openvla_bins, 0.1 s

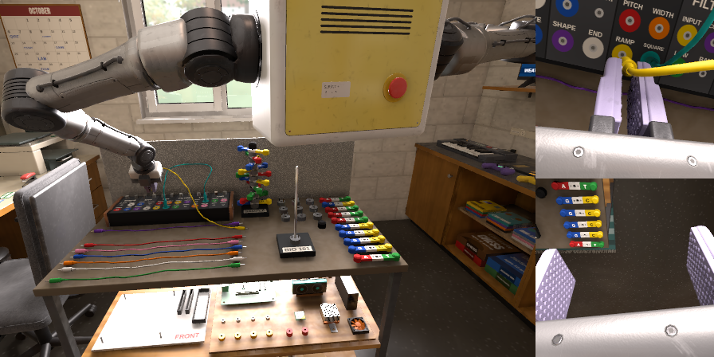R 447 -319 975, 1 93 36, 97 -10 23, 94. L -421 29 1002, -9 66 74, 99 -3 14, 9. Camera 528, -1 -93 -36

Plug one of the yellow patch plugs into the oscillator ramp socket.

128 128 128 128 128 128 255 128 138 132 128 127 127 1
